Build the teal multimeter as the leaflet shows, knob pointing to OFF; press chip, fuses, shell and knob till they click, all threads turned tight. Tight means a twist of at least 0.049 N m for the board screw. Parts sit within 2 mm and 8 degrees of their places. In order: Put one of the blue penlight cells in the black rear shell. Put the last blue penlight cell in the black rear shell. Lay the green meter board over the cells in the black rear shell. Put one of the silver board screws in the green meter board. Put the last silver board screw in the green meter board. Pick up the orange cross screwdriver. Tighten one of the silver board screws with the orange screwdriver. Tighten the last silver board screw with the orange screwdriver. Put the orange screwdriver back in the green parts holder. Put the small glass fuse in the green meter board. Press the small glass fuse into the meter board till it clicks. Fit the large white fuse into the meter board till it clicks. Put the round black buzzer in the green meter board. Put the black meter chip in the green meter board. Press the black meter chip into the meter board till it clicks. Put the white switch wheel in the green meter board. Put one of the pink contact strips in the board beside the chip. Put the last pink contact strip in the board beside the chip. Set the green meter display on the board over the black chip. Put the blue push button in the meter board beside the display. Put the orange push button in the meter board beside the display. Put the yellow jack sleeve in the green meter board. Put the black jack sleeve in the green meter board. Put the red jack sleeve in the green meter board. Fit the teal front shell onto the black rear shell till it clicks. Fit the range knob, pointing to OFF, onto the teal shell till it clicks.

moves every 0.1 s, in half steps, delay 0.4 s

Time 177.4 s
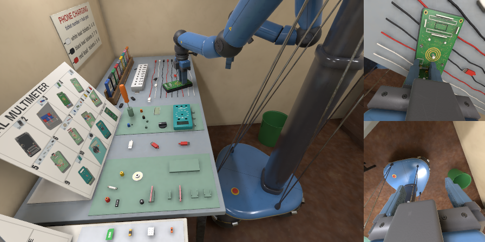C541 R561608490500600500536500593094e629560449 L494623473500600500455500589025e536552406

hold
L500500500500500500475
hold
hold
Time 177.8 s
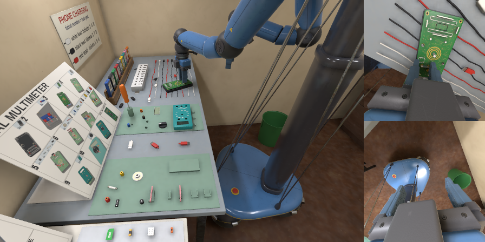C541 R561608490500600501536500593094e629560449 L495622472500600500455500589025e537552405

hold
hold
hold
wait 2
L500502500
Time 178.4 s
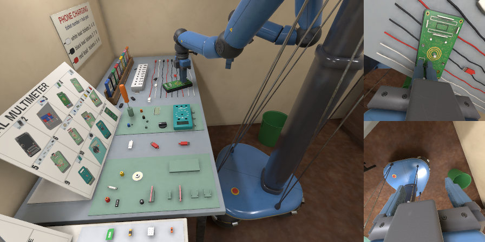C541 R561608490500600501536500593094e629560449 L495622472500600500455500589002e537552405

L500506500
L500508500
L500508500
L500508500
L500510500
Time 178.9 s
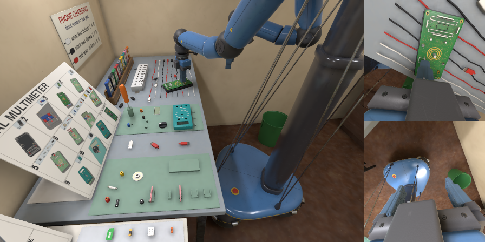C541 R561608490500600501536500593094e629560449 L495622472500600500455500589000e537552405

L500512500
L500512500
hold
hold
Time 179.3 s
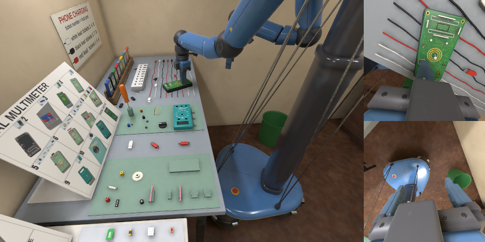C541 R561608490500600501536499593094e629560449 L495624472500600500455500589000e537552405

L499500498
L499486496
L495468485500498500500
L489456468500494500540
L482470443500490500540
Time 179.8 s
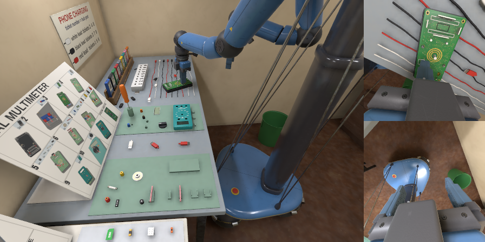C541 R561608490500600501536499593094e629560448 L495624472500600500455500590000e537552405

L472486421500488500540
L465496400499484498540
L459500389499482498537
L457502384498482501500
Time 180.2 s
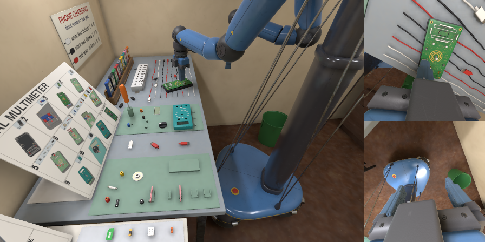C541 R561608490500600500536500593094e629560449 L492617465500600500452499588000e538556399

L458502381498482501500
L458500381500480500500
L458500381498480501500
L456500380498482501500
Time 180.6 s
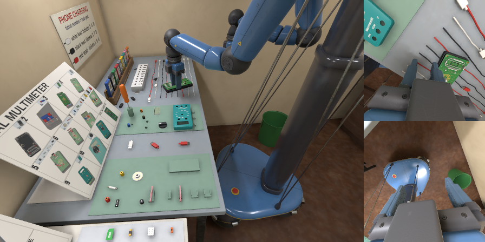C541 R561608490500600500536500593094e629560448 L483616442500600501441500581042e541561386

L457500382498482501500
L457502382498480501500
L457502382498480501500
L457500382498482501500
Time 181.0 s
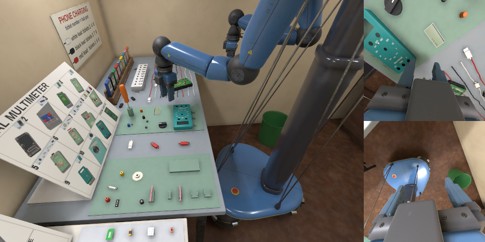C541 R561608490500600500536500593094e629560448 L474616415500600501430500571042e543563375

L457500382498482501500
L457500382498480501500
L455500382498480501500
L455500382498482501500
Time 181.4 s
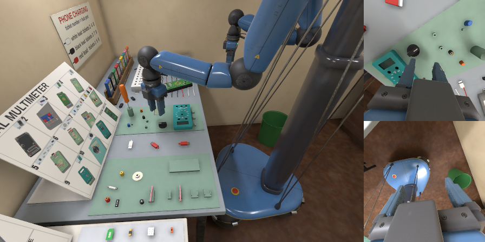C541 R561608490500600500536500593094e629560448 L466616392500600501421500561042e543564371

L455498382500482500500
L456498380500480500500
L456500380498480501500
L457502382498482501500
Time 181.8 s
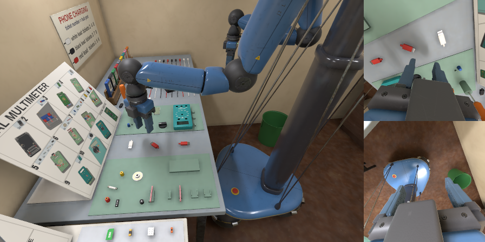C541 R561608490500600500536500593094e629560448 L455616363500600501412500548042e535562364

L459504389498482501500
L465520404498484501500
L471534423498488501500
L480534450498492501500
